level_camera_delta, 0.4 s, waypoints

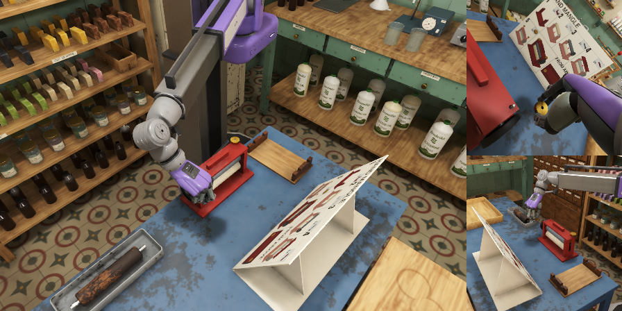R -81 708 524, -4 100 0, 93 4 -36, 22, tips 15 28 122, 24 64 123, 7 65 123, -8 28 66, -17 31 57. Base. Camera 852, 1 72 69, 100 -2 0

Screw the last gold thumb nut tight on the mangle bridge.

R492455548502420500485t501514496i499491498m500493498r500500497l500500500 B500500500
